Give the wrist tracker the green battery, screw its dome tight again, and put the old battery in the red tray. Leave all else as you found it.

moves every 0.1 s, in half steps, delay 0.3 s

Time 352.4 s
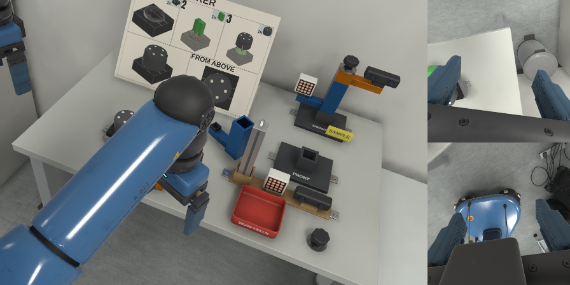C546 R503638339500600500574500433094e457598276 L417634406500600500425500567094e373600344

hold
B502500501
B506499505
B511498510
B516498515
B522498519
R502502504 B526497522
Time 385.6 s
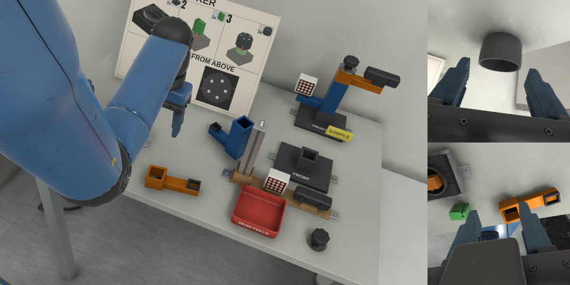C546 R497654403500600500594500465052e476599326 L436671443481570569403500474072e388602356

L500518500
L498510499
hold
L500502500
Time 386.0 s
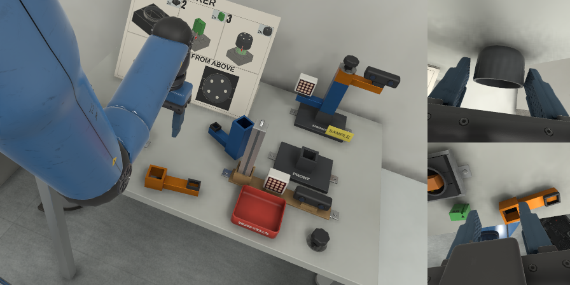C546 R497654403500600500594500465052e476599326 L435679446481571568403500474072e391601360

hold
hold
L501498498500500500460
L501498498500500500460
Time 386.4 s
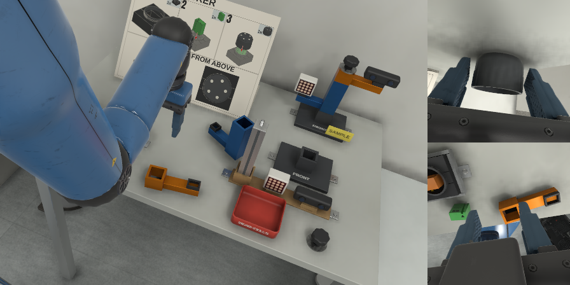C546 R497654403500600500594500465052e476599326 L435680446481571568403500474072e392601360

L498500499500500500460
hold
L500500500500500500460
L500500500500500500490
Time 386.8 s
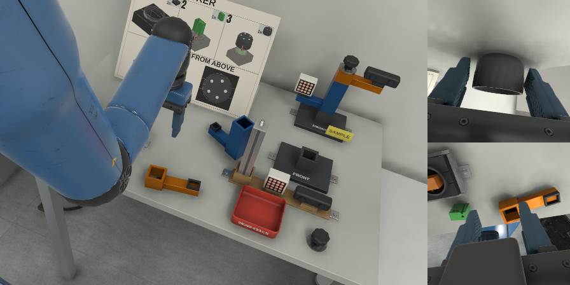C546 R497654403500600500594500465052e476599326 L435680446481571568403500474072e392601360

L500494500500500500490
L500472500500500500490
L501454498499496494500
L498464489490484469500
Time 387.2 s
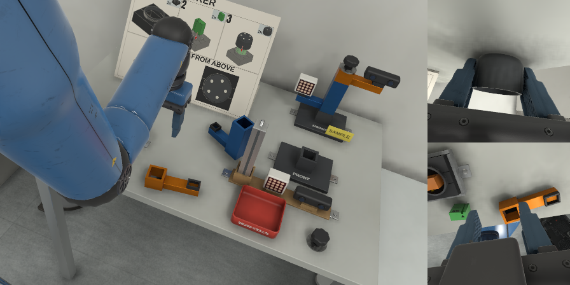C546 R497654403500600500594500465052e476599326 L435680446481571568403500474058e392601360

L500484480480472442500
L502500477470466429500
L505508476461466428500
L507508476454466427500
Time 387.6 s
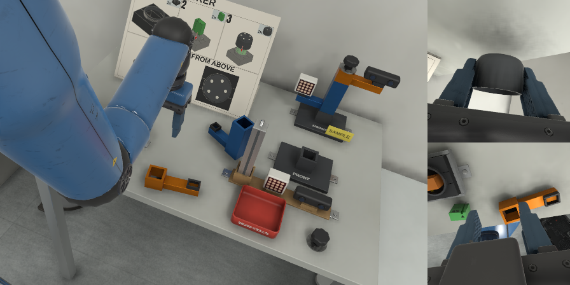C546 R497654403500600500594500465052e476599326 L435673444489577563407514465058e387603357

L509504474450468430500
L507498473444468433500
L507496470439466437500
L505490472435466443500
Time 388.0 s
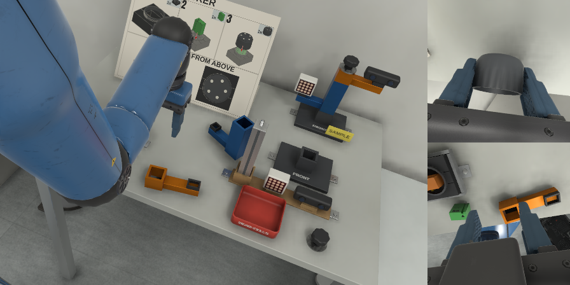C546 R496654403500600500594500465052e476599326 L436674439523590537439543434058e379604353

L504488473433468450500
L503494478442472461500
L502504484456478476500
L501516491477488488500
